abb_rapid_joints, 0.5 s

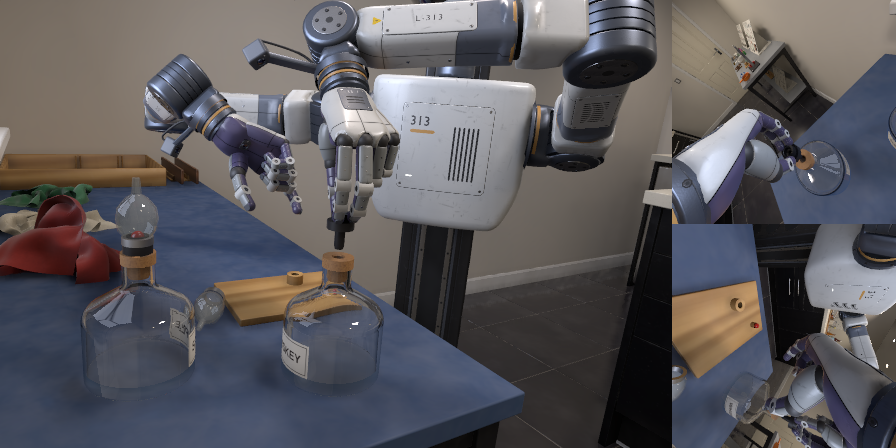R joints 73 84 -64 123 137 -70 -130, 394 -219 969, 52 55 -66, -80 58 -15, 44, tips 15 6 124, 15 87 125, 6 44 74, -10 40 66, -21 39 59. L joints 114 -4 -96 85 79 -104 116, 519 -87 1005, 3 4 -100, -84 -54 -5, 15, tips 15 -32 124, 24 -62 125, 6 -61 125, -10 -43 55, -22 -42 51. Torso joints 584. Base. Camera 1057 40 1126, -94 -23 -25, -26 96 7
T_ROB_R: MoveAbsJ [72.8,83.9,-64.0,123.3,137.5,-69.8,-130.2], vmax, fine, tool0;
T_ROB_R: g_MoveTo 44.4;
T_ROB_R: Set_thumb [14.7,5.9,124.4];
T_ROB_R: Set_index [15.0,87.1,125.2];
T_ROB_R: Set_middle [6.3,43.5,74.5];
T_ROB_R: Set_ring [-9.6,40.2,66.0];
T_ROB_R: Set_little [-21.3,39.2,59.2];
T_ROB_L: MoveAbsJ [113.6,-4.2,-96.3,85.1,79.5,-104.3,116.3], vmax, fine, tool0;
T_ROB_L: g_MoveTo 14.8;
T_ROB_L: Set_thumb [15.5,-31.7,123.9];
T_ROB_L: Set_index [23.9,-61.8,125.1];
T_ROB_L: Set_middle [6.2,-61.3,124.8];
T_ROB_L: Set_ring [-10.4,-43.3,55.4];
T_ROB_L: Set_little [-22.0,-41.9,50.9];
Set_torso [583.8];
Set_base [0.0,0.0,0.0];

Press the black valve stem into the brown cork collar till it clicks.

T_ROB_R: MoveAbsJ [72.8,83.9,-64.1,123.3,137.4,-69.7,-130.3], vmax, fine, tool0;
T_ROB_R: g_MoveTo 44.2;
T_ROB_R: Set_thumb [14.7,5.7,124.4];
T_ROB_R: Set_index [15.0,87.3,125.2];
T_ROB_R: Set_middle [6.3,44.0,74.4];
T_ROB_R: Set_ring [-9.6,40.2,66.1];
T_ROB_R: Set_little [-21.1,39.4,59.0];
T_ROB_L: MoveAbsJ [112.6,-4.0,-98.0,86.8,79.1,-102.8,118.2], vmax, fine, tool0;
T_ROB_L: g_MoveTo 0.4;
T_ROB_L: Set_thumb [17.1,-46.9,118.9];
T_ROB_L: Set_index [22.7,-53.8,122.8];
T_ROB_L: Set_middle [5.8,-55.3,121.9];
T_ROB_L: Set_ring [-10.2,-42.8,55.5];
T_ROB_L: Set_little [-21.6,-41.8,50.9];
Set_base [-0.1,-0.1,0.0];
